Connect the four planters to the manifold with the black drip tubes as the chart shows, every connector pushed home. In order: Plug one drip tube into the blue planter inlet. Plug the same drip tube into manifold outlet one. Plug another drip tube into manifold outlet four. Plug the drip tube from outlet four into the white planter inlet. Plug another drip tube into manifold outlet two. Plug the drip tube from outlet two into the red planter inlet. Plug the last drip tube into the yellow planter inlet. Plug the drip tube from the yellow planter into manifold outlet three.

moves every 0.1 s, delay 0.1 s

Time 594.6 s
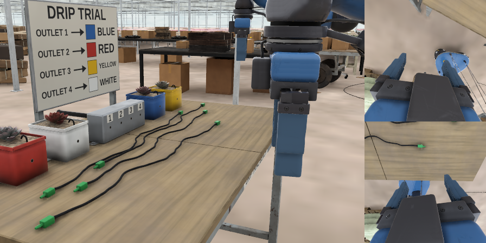C515 R549531570500600500520500598094e621496543 L531544362500600500520500598094e602496398

hold
B501500500
B503501499
R500500500 B507501497
B511502495
B514502494
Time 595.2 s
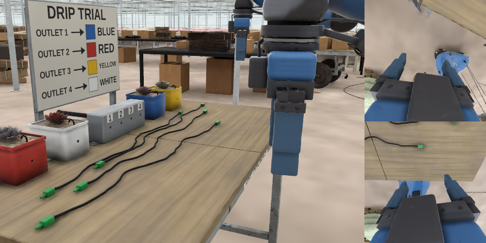C515 R549531570500600500521500598094e620496543 L529544363500600500521500598094e600496398

B517503494
B520504493
B522504491
B524504489
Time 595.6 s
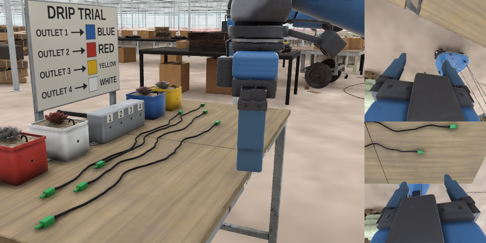C515 R543531573500600500523500597094e614496545 L519544366500600500523500597094e591496400

B527505489
B529505489
B531505488
B532505487
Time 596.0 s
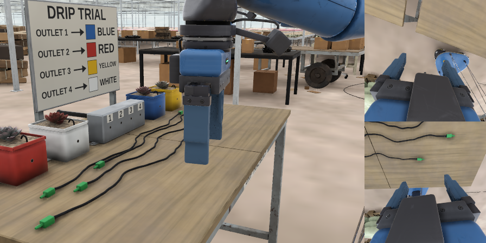C515 R535531578500600500526500597094e604496547 L504544372500600500526500597094e577496403

B533506486
B534506486
L501499500 B535506486
B534506487
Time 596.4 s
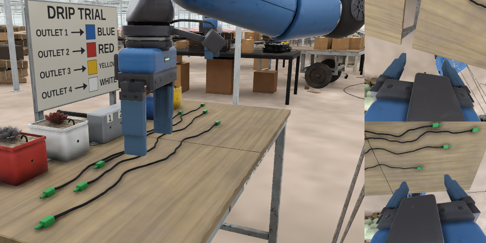C515 R524531584500600500530500595094e593496551 L485544380500600500530500595094e559496408

B533506487
B533505487
B532505487
B531505487
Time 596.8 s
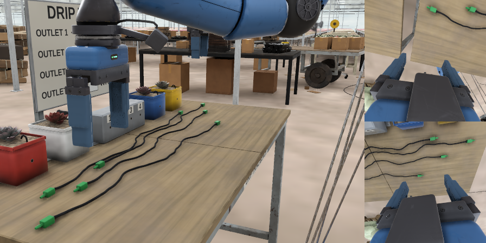C515 R514531591500600500534500594094e581496555 L466544388500600500534500594094e541496414

B529505488
B527505489
B524504491
B521504492
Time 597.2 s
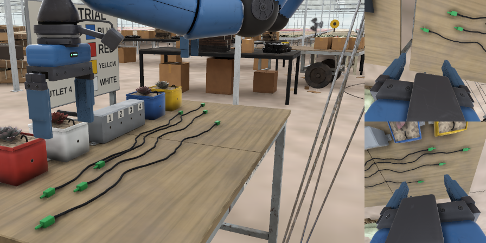C515 R505531598500600500537500593094e571496559 L450544397500600500537500593094e526496420

B519503492
B516503493
B513502495
B509502496
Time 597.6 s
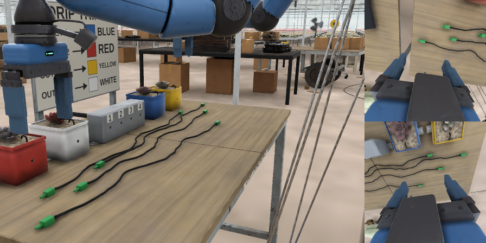C515 R499531602500600500540500592094e564496562 L440544403500600500539500592094e516496424

B506501497
hold
hold
hold
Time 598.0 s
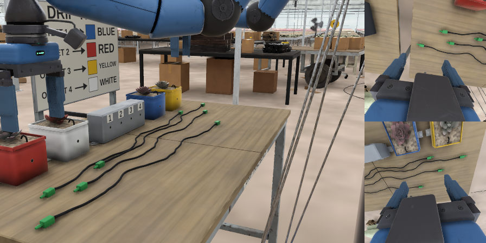C515 R497531604500600500540500591094e562496563 L436544405500600500540500592094e513496425

hold
hold
hold
R500501501501504501460 L499500502500496500460
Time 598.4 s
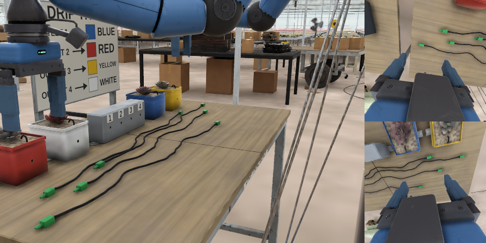C515 R498531604500600500540500592094e562496563 L437544405500600500540500592094e513496425

R501501501502510503460 L499500505500491501460
R503502501502518502460 L498499509499484502460
R505503501501525501460 L498499512499478502500
R505503501501528501460 L497499514499474502500
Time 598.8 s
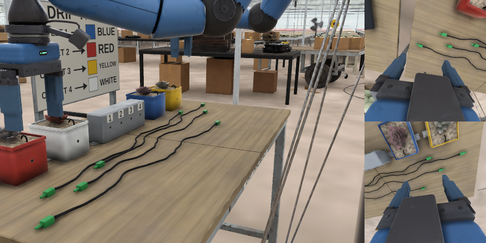C515 R498532604498600502554499584077e564497562 L436544407499600499527501596094e514496426

R504504502502529502462 L496500516499472502460
R503505502502530502500 L496500516499472503460
R503506502502530502500 L496500515499472503471
R502508503502530502500 L497500515499472502500
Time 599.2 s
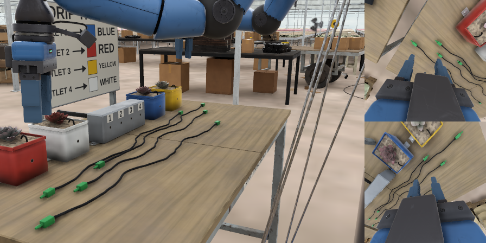C515 R500534605497600506585499552025e566499560 L434544414496600496485503599054e514497429

R500512505502530502500 L497500515499472502500
R497516506503530502500 L497502515499472503500
R495518506503529502500 L497504515499472503500
R495518506502529503500 L496504515499471503500
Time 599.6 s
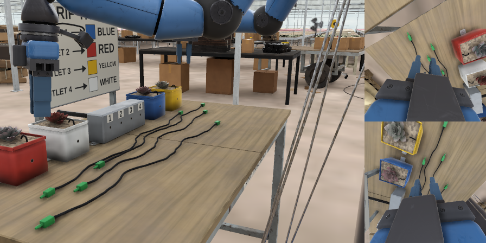C515 R500539607498599511600501508024e567499559 L433544420494600492445503583025e515498433

R495517506502527503500 L496504515499471503500
R496513504502520502500 L497504515499473502500
R498507502502513501500 L498504513500475502500
R499503501 L498503510500482502500
